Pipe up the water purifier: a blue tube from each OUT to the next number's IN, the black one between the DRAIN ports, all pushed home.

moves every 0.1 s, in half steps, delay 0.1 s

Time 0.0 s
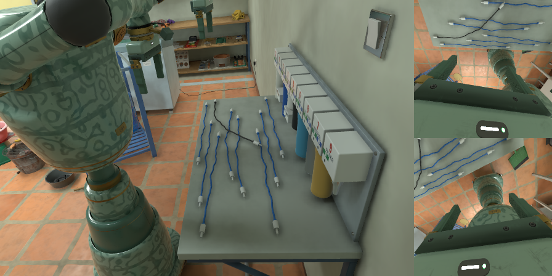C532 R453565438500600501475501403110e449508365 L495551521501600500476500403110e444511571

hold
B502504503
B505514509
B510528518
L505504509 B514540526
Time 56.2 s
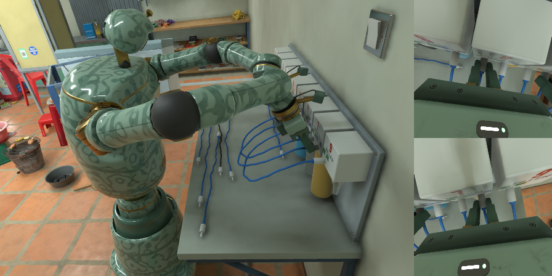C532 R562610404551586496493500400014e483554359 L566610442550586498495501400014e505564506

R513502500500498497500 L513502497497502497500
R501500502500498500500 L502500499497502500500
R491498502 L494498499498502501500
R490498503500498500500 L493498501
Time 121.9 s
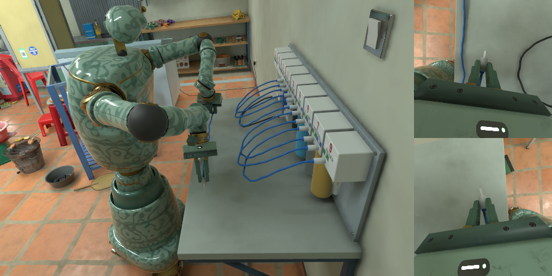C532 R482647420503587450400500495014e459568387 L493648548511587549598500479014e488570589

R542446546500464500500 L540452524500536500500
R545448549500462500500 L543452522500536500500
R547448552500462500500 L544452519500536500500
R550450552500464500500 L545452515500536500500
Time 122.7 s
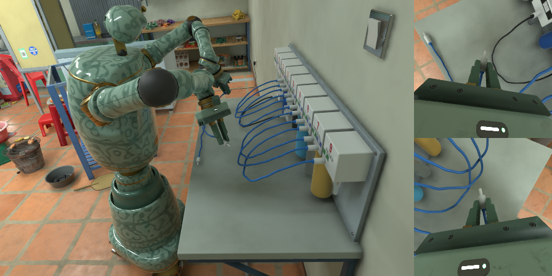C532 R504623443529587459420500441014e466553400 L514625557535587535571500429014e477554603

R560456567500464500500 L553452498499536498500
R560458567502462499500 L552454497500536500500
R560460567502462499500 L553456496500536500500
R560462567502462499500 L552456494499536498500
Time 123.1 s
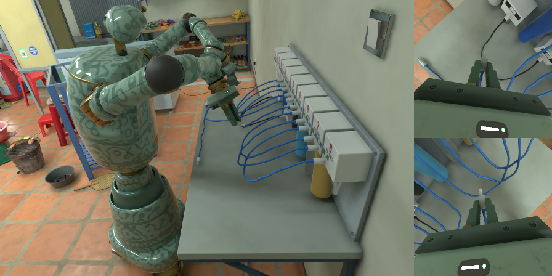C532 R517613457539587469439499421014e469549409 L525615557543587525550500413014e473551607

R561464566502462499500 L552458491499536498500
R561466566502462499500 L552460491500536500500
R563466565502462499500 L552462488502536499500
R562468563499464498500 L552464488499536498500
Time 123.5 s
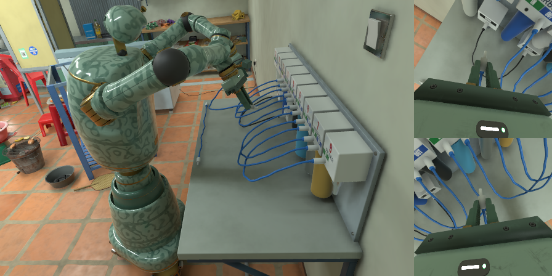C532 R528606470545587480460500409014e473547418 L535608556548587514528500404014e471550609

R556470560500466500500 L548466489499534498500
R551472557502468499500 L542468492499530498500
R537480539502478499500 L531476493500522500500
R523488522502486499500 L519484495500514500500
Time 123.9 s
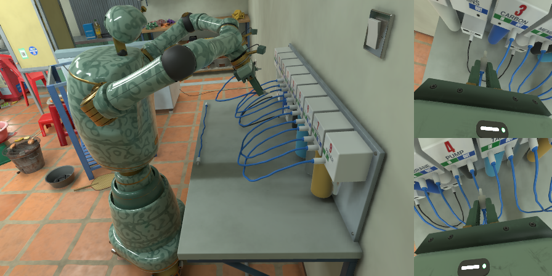C532 R542599485549587493487500401014e476548427 L547599553550587500500500400014e472550608

R510494510 L507492497
hold
hold
hold
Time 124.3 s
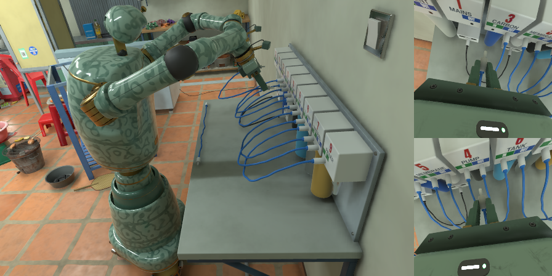C532 R545597488550587497494500400014e477549430 L550597553550587497494500400014e473551607

hold
hold
R497500500
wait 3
B500503500
B501512500
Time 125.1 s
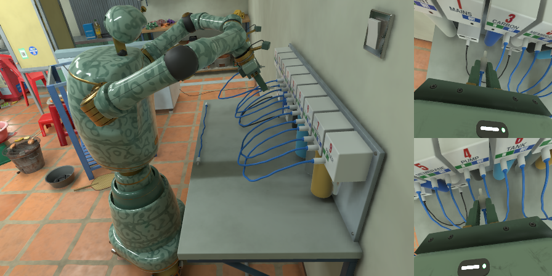C532 R545598488550587497493500400014e477549430 L549598553550587497494500400014e473551607

B503525500
B504537500
B504548501
B505554501
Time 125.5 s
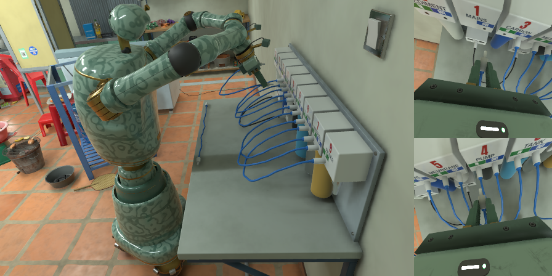C532 R547598500550587497494500400014e479549439 L551598564550587497494500400014e474550616

B505557501
B505556501
B505552500
R497498497 B505545500
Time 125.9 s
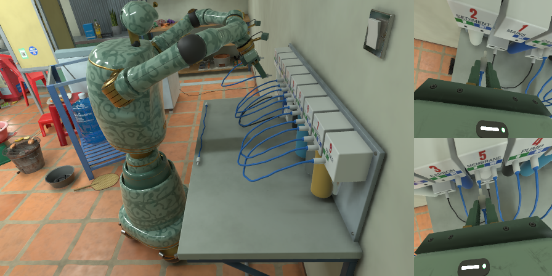C532 R551598525550587497494500400014e483549463 L555598589550587497495500400014e478551640

B504536501
B502524501
B501511500
hold
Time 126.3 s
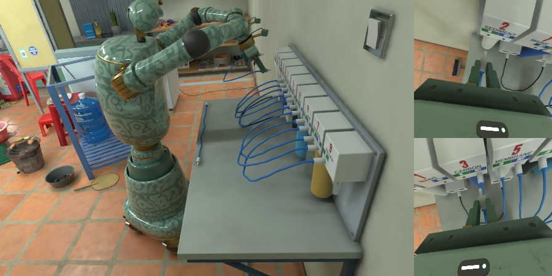C532 R553598539550587497494500400014e485549479 L557598603550587497495499400014e480551656

hold
L499498498
hold
hold
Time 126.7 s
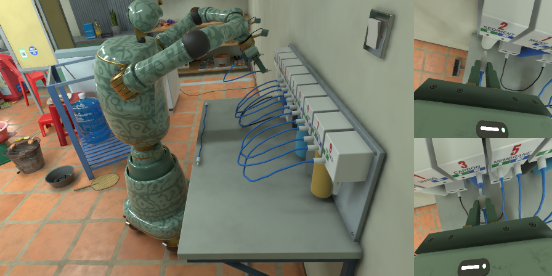C532 R553598538550587497494500400014e485549479 L557598602550587497495500400014e480550656

hold
hold
hold
hold
R503504507 L504504492
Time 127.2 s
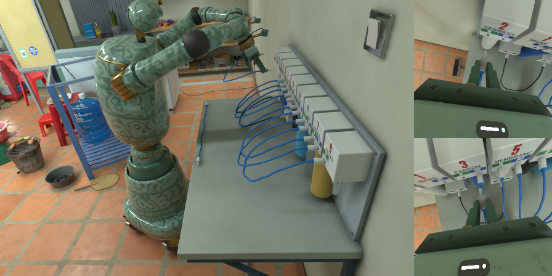C532 R553598538550587497494500400014e485549479 L557597602550587497495500400014e480550657

R509512518 L508512481
R521526532 L518526465
R528536544 L525536451500502500500
R534540545 L532540451
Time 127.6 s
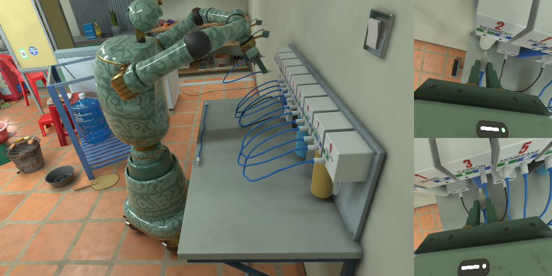C532 R555599540550587497494500400014e487551484 L559599600550587497495500400014e483551653

R536538538 L533538458
R534528519 L531530475
R529518504 L528518490
R527508499500500497500 L526510497
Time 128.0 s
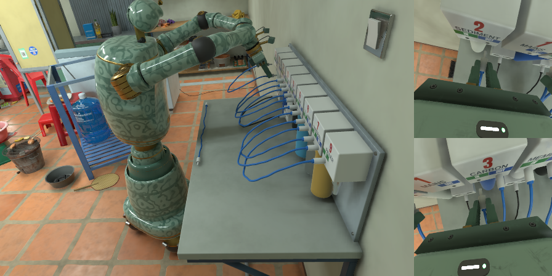C532 R563609549549587497494500400014e490558495 L567608590549587497494500400014e490556644

R524504498 L524502498
R524500498 L524500498500500497500
R526500500500500497500 L524500498
R528500500499498496500 L529502497499500496500
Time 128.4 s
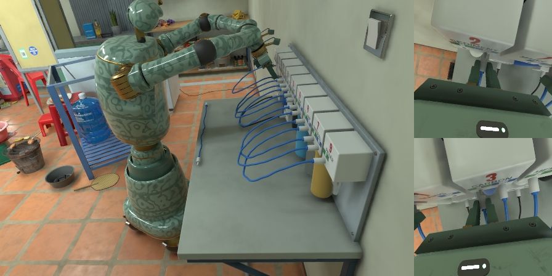C532 R568610548550587497493500400014e491561499 L572610590550587497494500400014e492558640

R534500501499498493500 L534502498499502493500
R537502501 L537504498499502493500
R541502500501498492500 L542504497499502493500
R536502499 L536504497
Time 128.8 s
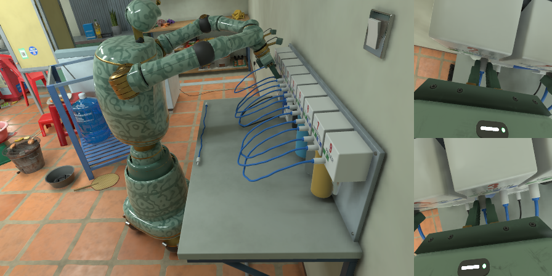C532 R572610548550586496493500400014e491564503 L575610589551586497494500400014e494559638

hold
hold
R531502500 L532504498
R521502501501498494500 L522502498498502494500
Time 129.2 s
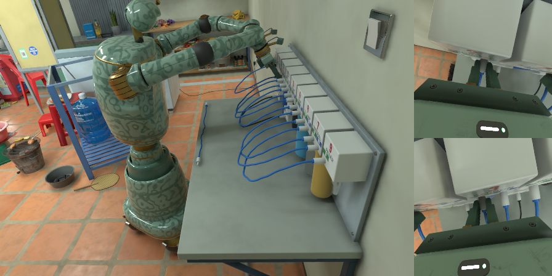C532 R572610548550586496493499400014e491565504 L575610589550586498494500400014e494560637

R511500501502498496500 L510500500499502496500
R500498503502498499500 L499500498499502498500
R491496502501498502500 L490498500498500501500
R490496503 L489498499
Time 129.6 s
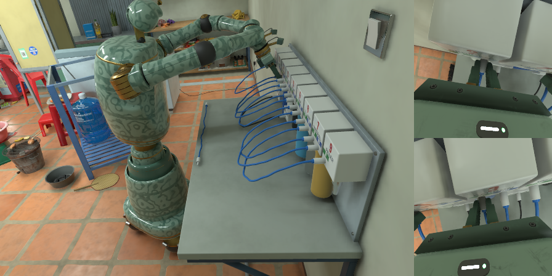C532 R572610548550586496493500400014e491563502 L575610589551586497494500400014e494559638

hold
hold
R491496502500500500512 L490498500501502502512
hold
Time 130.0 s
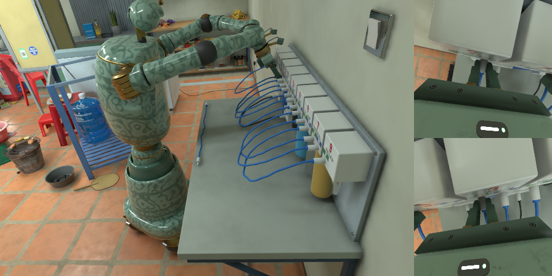C532 R572610548550586497493500400014e491562501 L575610589551586497494500400014e493558639

hold
L497498500
hold
hold
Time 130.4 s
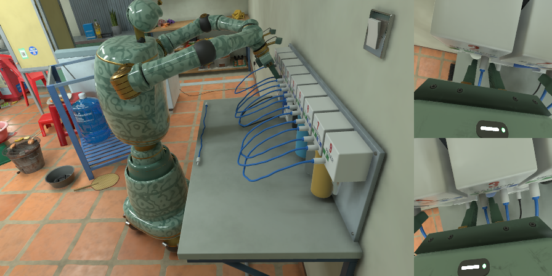C532 R571610548550586497494500400026e491562501 L574610590550586497493500400026e493558639

R496496501 L497496500
R491488502 L492486499
R485476497 L484474500500498500500
R467458488500506500500 L467458504500492500500
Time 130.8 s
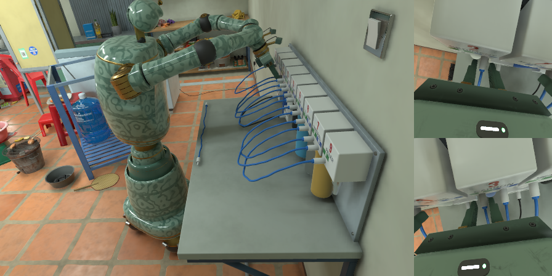C532 R570609549550587497493500400026e491561500 L574609589550587497493500400026e493558639

R449450475500514500500 L450448505500486500500
R434460453500524500500 L435460506500476500500
R425478432501532502500 L425478506500468500500
R424496422501536502500 L424496508500464500500
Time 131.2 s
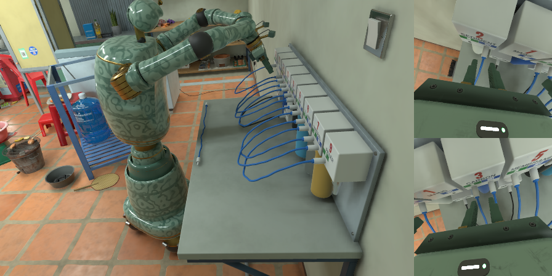C532 R561600543550586492484500401026e488552491 L564600590550586502504500400026e488550643

R424506425498538501500e480476437 L425506509501462502500
R421514428498540501500 L423516513501462502500
R420522426500540503500 L422524515501462502500
R418528427500538503500 L422532515500462500500
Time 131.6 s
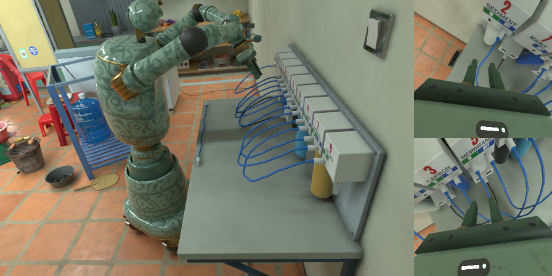C532 R547601529547586481461500408026e483546477 L550601592549586514527500404026e485545645

R416536429498538501500 L420538516500462500500
R416542432498538501500 L421544517501462502500
R416544434498538501500 L423548519501464502500
R419548435500538500500 L423552516501464502500
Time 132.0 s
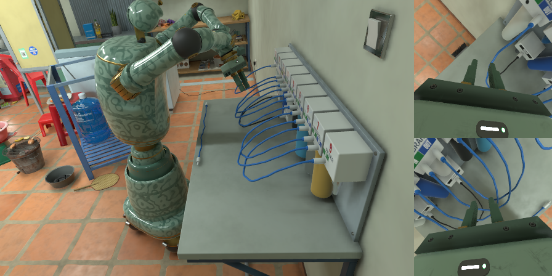C532 R528608513539586468435500424026e479545466 L532609595543586527555499416026e484544646

R420552436501538502500 L425554515500464503500
R421556438500538503500 L429556514500462500500
R421558441500538503500 L430556513500462500500
R422560442498538501500e494540458 L432556511501464502500
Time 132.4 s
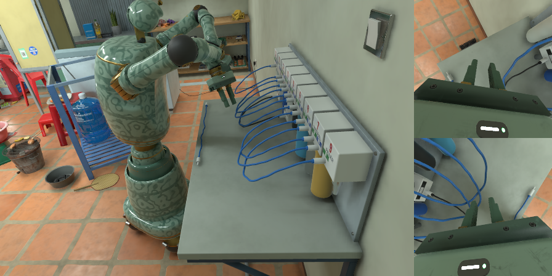C532 R511619499528587459417501444026e476548456 L516621599534586537575499434026e486548645

R423562444498536501500 L432558511501464502500
R426562444500536500500 L434558510500464500500
R427564446500538500500 L435560509500464500500
R427564446498538501500 L435560509500464500500
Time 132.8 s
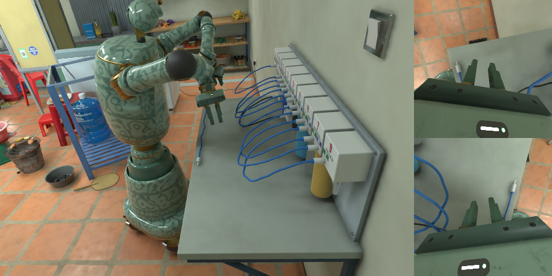C532 R495633487516587453405501468026e474557447 L502634601522586545590500457026e491556642

R427562446500536503500 L435560509500464500500
R431558450501534502500 L439556508498466501500e513568500
R439552457500530500500 L447548507498470501500e508564504
R455540467500522500500 L459538507500476500500
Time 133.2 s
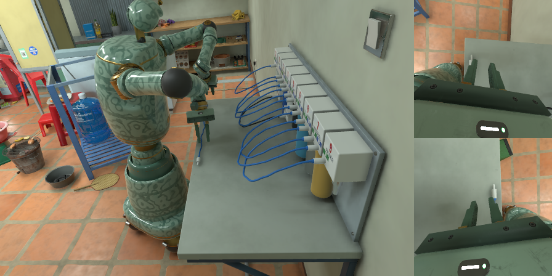C532 R480646475502587450400500495026e470568438 L488646603510587549598500481026e495569640

R474524480500514500500 L475524505500486500500
R488510492 L488510502500494500500
hold
R498498501
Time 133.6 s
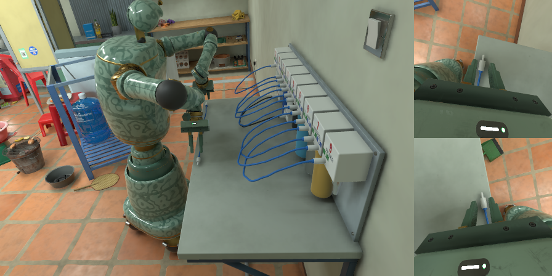C532 R474652470497587450400500507026e466573434 L483652604504587550600500493026e496576640

hold
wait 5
R501506502 L499506498
R501516502 L500516497
R501526502 L502526499
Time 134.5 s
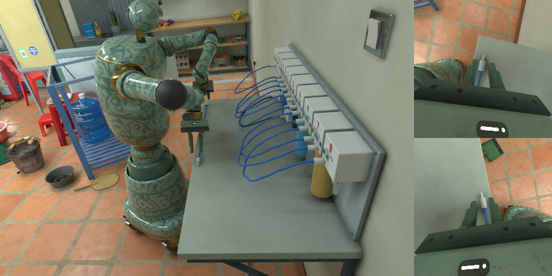C532 R474653471497587450400500507026e466573434 L482653604504587550600500493026e496576640

R501530502 L502532499500498500500
R501530502 L500530497
R500528500 L499526498
R500522500 L499522498
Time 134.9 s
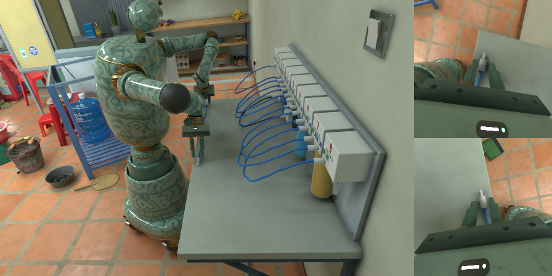C532 R474658471496587450400500507026e468577435 L483658603503587550600500494026e497581639

R498516501 L499518498
R498510501 L498510501
hold
hold
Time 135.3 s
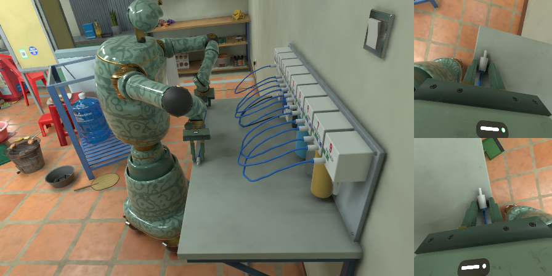C532 R474663471496587450400500507026e469580436 L483663603503587550600500494026e497583638

R500500500500500500474 L498500501500500500474
hold
hold
hold
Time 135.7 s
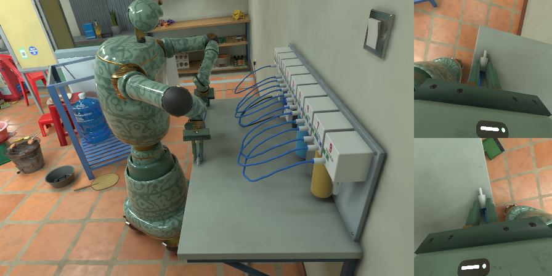C532 R475663471497587450400500507014e469580436 L483663603503587550600499494015e497583638

hold
hold
R498486501 L500488500
R500472503 L502472499
R510448510500494500500 L508450501500506500500
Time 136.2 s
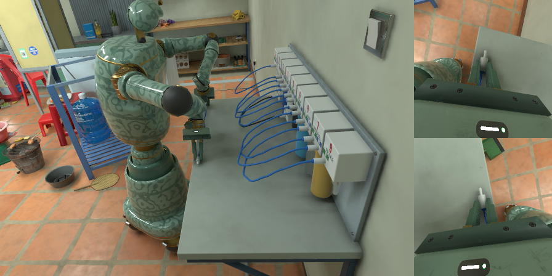C532 R474662471497587450400500507014e469579436 L483662603503587550600500494014e497583638

R521430519500488500500 L515434506500514500500
R538424528500478500500 L530432514500524500500
R552432535500468500500 L542440523501532502500
R561438541498464501500 L547448526501536502500
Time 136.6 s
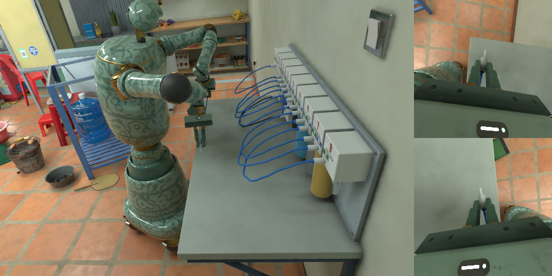C532 R481647476503587451400500494014e470570438 L488648605510587549598500481014e495571641

R560446542500464500500 L549454525500536500500
R558448546500464500500 L549456522500536500500
R557450549499464498500 L548456518500536500500
R557450554499462498500 L550454514499536498500
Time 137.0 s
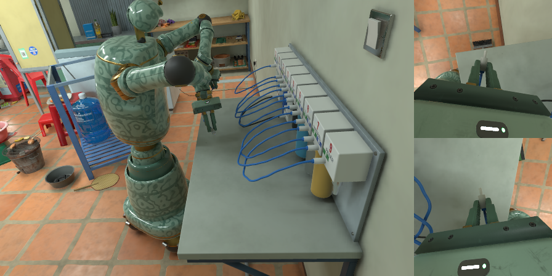C532 R492637484514587452404499471014e473559445 L497640610520587545591500459014e489559649

R555450558502462499500 L552456510499536498500e466472535
R553450562502462499500 L553454506500538500500e468478531
R551452567500464500500 L552454501502538499500
R550454568500464500500 L553456498500536500500
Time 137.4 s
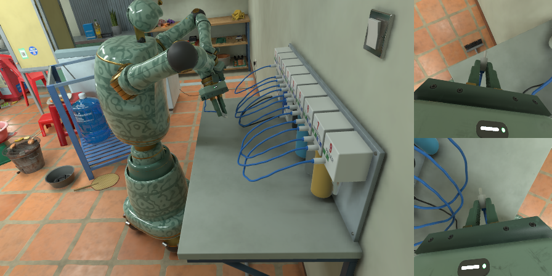C532 R505625498529586459418500443014e476551454 L509629612533587537574500433014e482552656

R550454571502462499500e511482535 L553454498500536500500
R550456571502464499500e512488537 L552454497499536498500
R552458571500464500500 L552454494499536498500
R551460569500464500500 L553456496500536500500
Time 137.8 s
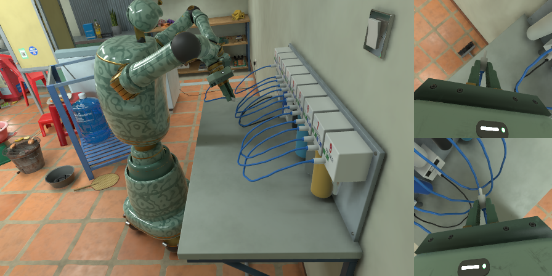C532 R516615513538587468436500423014e479547463 L521619611542587526553500415014e476549661

R554460570502462499500 L552456494500536500500
R553462568502462499500 L551456492499536498500
R554464570502464499500 L551454492499538498500
R554464570502464499500 L552454494500538500500
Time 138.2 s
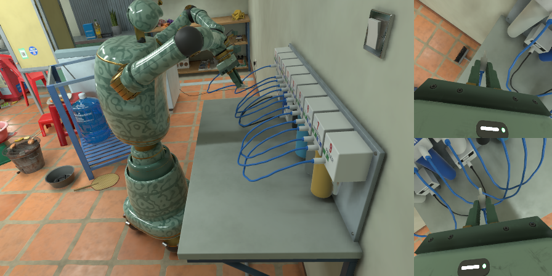C532 R527607528546587480460500408014e481544471 L532610610548587514529500404014e472548664

R553466568500464500500 L552456494500536500500
R552468564500466500500 L548458492499534498500
R547472557502468499500 L541462493499530498500
R534478542502476499500 L530472496500522500500
